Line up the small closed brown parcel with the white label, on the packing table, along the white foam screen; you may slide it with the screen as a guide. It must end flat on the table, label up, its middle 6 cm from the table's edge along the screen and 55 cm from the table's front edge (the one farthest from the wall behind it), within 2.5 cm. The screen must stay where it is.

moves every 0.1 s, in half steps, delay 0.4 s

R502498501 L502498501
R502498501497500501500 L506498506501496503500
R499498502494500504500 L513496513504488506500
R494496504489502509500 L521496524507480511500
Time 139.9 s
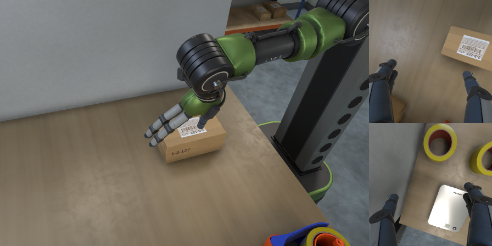C546 R479637483494599486428505569126t500425646i512574647m488574647e554575522 L512632370464593507578526558126t500575645i512426647m488426647e594568399

R492496506483502513500 L529494533510472514500
R491494508480502516500 L535494539513466517500
R490492509479502518500 L537496542515462518500t500499500i500501500m500501500
R489490509481502519500 L536500544515462520500
R489490509481502519500 L536504544515464520500
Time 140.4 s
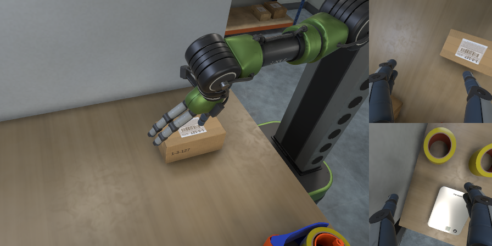C546 R478637483490598481428506569126t500425646i512574647m488574647e556576523 L515632373459591506570527566126t500575645i512426647m488426647e600574402

R489488509481502519500 L536508544515464520500
R490486509481502519500 L536510544515462518500
R490484511481504519500 L536514544515462518500
R492482512481504519500 L536516544515462520500t500499500i500501500m500501500
R491480514483504520500 L536520544515464520500
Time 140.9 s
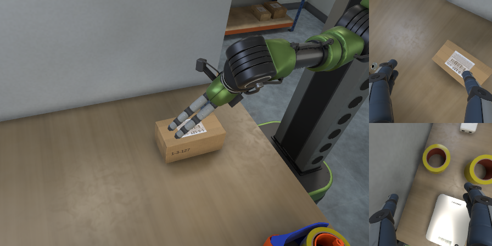C546 R475635485477592467428506569126t500425646i512574647m488574647e561580527 L522632382446584502546527585126t500574645i512427647m488427647e618586411

R491480514483504520500 L536522544515464520500
R491478514485504520500 L534524543515462520500
R492476516485504520500 L534528543515462520500
R494474517484506522500 L534532543515462520500
R494472517484506522500 L536534544515464520500
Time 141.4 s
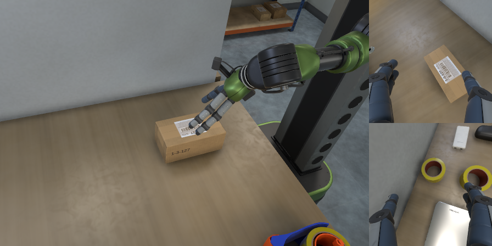C546 R472631487463582456429506570126t500425646i512574647m488574647e566583531 L529635391436576494517522596126t500573646i512428647m488428647e636592422

R496472520484506522500 L536536544515462520500
R496470520484506522500 L536538544513462519500t500499500i500501500m500501500
R496472518487506521500 L533540539513466517500
R497474516490504518500 L530536535511470516500
R500478513491504514500 L523530527508476513500
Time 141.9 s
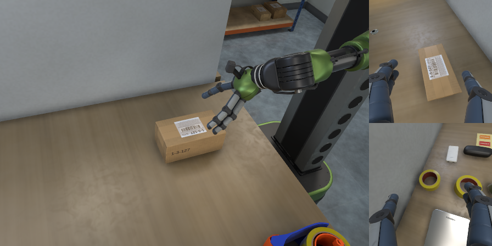C546 R470625490450570449431503572126t500425646i512574647m488574647e572586533 L535642400429568483487511598126t500573646i512428647m488428647e653594433

R501484511494502511500 L519524519505482510500
R502488507496502507500 L513514513504490506500
R501494503
L503502503
hold
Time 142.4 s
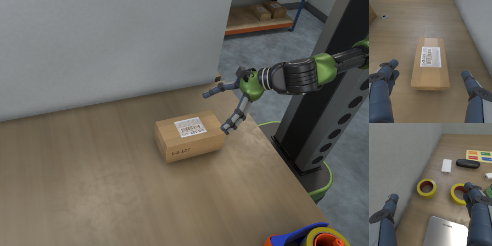C546 R469620494440559446433501574126t500425646i512574647m488574647e577588535 L541649407427562472465502594126t500572646i512429647m488429647e665592437

hold
hold
hold
hold
R504498501 L504498499
hold
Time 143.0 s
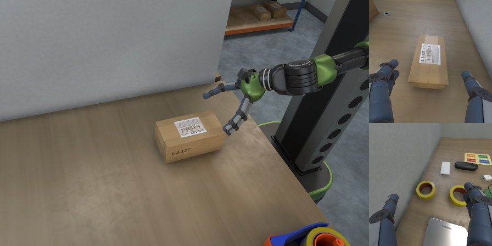C546 R469620494439558446433500575126t500425646i512574647m488574647e577588535 L541650407427562471463500593126t500572646i512429647m488429647e666592438

R504496499
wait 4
R502498501 L502498501
hold
Re500510500 Le502510501
Re500518500 Le504518501
Re498526499 L503498499e506526502
Re498530499 Le506528502
